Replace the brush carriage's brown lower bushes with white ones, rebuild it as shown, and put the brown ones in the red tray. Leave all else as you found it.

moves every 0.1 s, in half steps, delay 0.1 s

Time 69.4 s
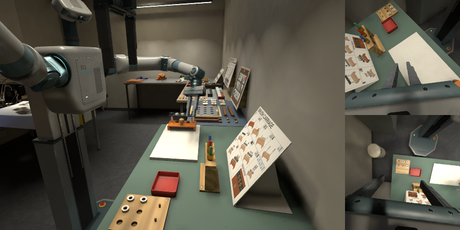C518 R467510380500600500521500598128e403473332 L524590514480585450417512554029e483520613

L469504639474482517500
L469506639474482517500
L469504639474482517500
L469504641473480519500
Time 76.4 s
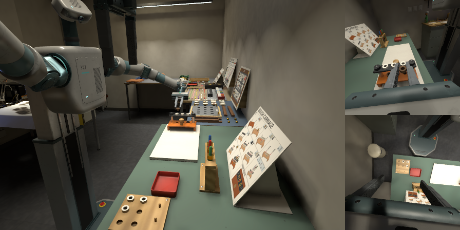C518 R467510381500600500521500598128e404473332 L507597586485540410401500517025e442534642

L484480364512504496500
L482494354512504496500
L480498352512504496500
L481500350513504495500
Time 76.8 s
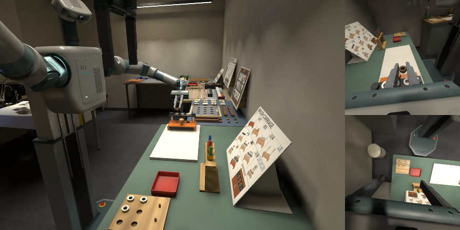C518 R467510380500600500521500598128e404473332 L506594565483547413402500520025e440530643

L481500350515504495500
L482502348515504495500
L482500348515504495500
L484500349513504495500
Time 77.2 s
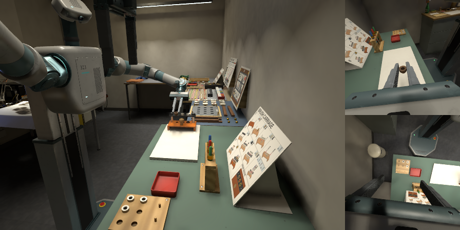C518 R467510380500600500521500598128e404473332 L503594545482554418402500522025e445533640

L483500351513504495500
L483500351513504495500
L481500350513504495500e591534429
L481500350515504495500
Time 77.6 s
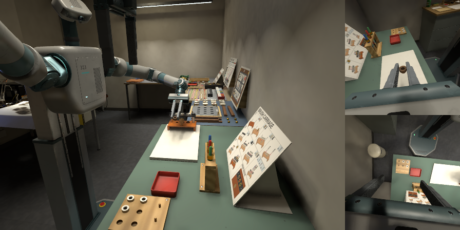C518 R467510380500600500521500598128e404473332 L501595518481561423403501525025e455540633

L481500350515504495500
L483500351515504495500
L482500352513504495500
L482500352513504495500
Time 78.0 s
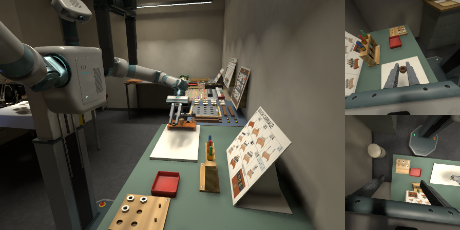C518 R467510380500600500521500598128e404473332 L499596494480567429404501528025e471545620

L482500352513504495500
L482500352515504495500
L482500352515504495500e589502346
L482500352515504495500
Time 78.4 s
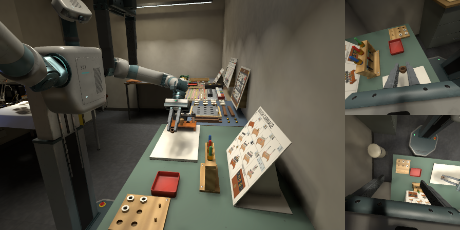C518 R467510380500600500521500598128e403473332 L497596471480573435405500530025e487548600

L482504352513504495500
L483516355513504495500
L483534361510502496500
L485558373509502495500e523524354
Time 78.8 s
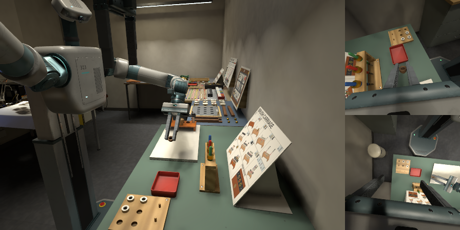C518 R467510380500600500521500598128e403473332 L495598447479578441405500533025e499548575

L486580386506502496500e507536371
L488592409503500497500
L490596429
L494582452
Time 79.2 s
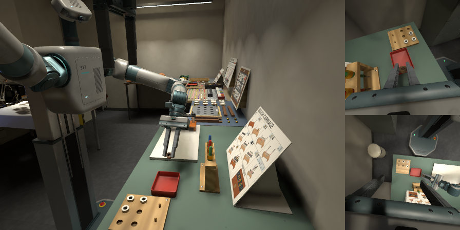C518 R467510380500600500521500598128e403472332 L493610429480581445406500534025e502553553

L495562470
L498536484
hold
L498506499
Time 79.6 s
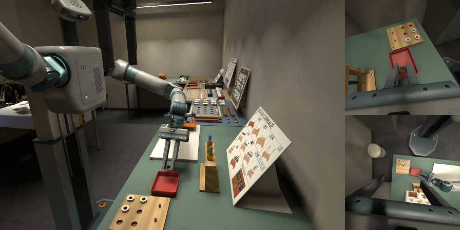C518 R467510380500600500521500598128e403472332 L492619424480581444406500533025e499560546

hold
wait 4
L498498504
L498498506
hold
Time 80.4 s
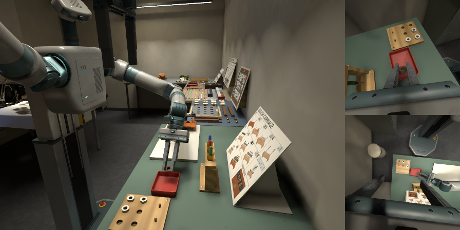C518 R467510380500600500521500598128e403472332 L492620423481581444406500533025e499560546

hold
L498498504
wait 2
L499512502
L501528503
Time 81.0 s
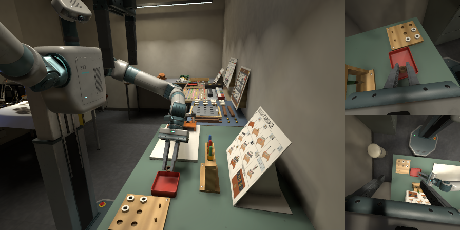C518 R467510380500600500521500598128e403472332 L492620424481581444406500533025e499560546

L501542503
L499546502
L499542502
L497534501e494514493
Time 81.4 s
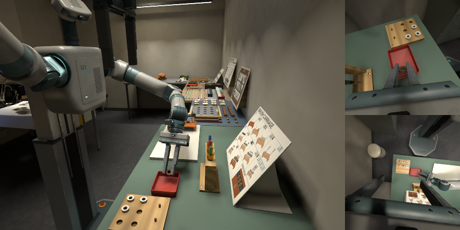C518 R467510380500600500521500598128e403472332 L493626424480581444406500533025e498563546

L498522504
hold
hold
hold
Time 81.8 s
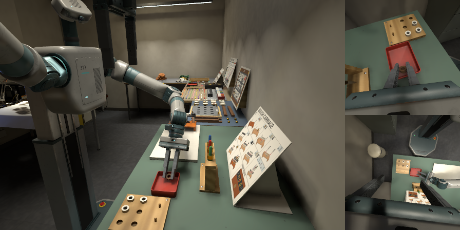C518 R467511380500600500521500598128e403473332 L492630424481581444406500533025e497565546

L499498502
hold
L497498501500500500510
L497498501500500500503
hold
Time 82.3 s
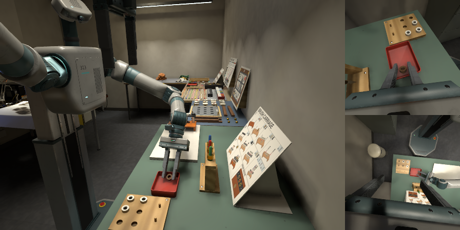C518 R467510380500600500521500598128e403473332 L493631424481581444406500533033e497565546

hold
hold
hold
L500474506
L501450509500500500508
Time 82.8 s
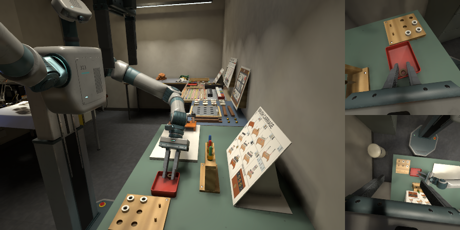C518 R467510380500600500521500598128e403473332 L492631424481581444406500533028e497565546

L497428503497502501500
L488422493492504503500
L477440476486506507500
L466460460481506510500
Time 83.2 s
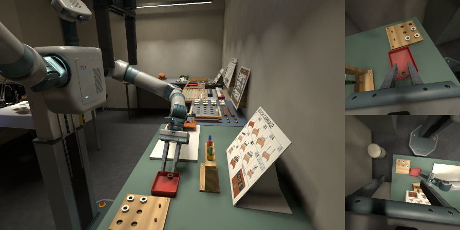C518 R467510380500600500521500598128e403473332 L492621424479580443406500534036e498562547

L453480440473508513500e479540476
L440494424464512515500e467562469
L433502415458514519500
L434508413455514521500
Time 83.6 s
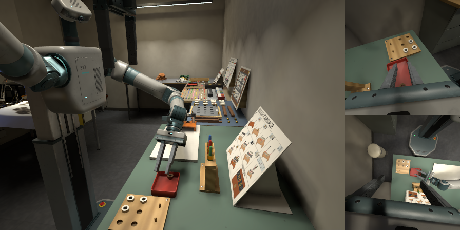C518 R467510380500600500521500598128e403472332 L485617414471569434408499539036e496566544

L437512416454512522500
L441516422455512521500
L450516437460510518500
L461512452469508513500
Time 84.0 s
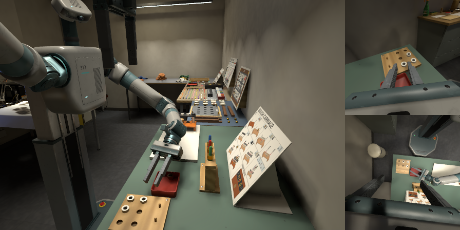C518 R467510380500600500521500598128e403472332 L475620401458547422412498547036e487581537

L475506472479504509500
hold
hold
L497498501498500499500
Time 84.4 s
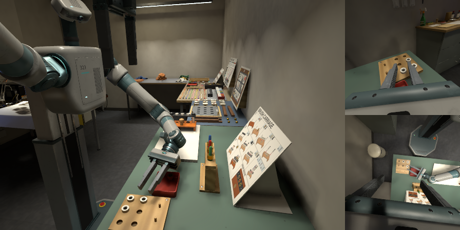C518 R467510380500600500521500598128e404472332 L471621395454536419413500549036e478590532

hold
hold
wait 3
L494508493
L491518485
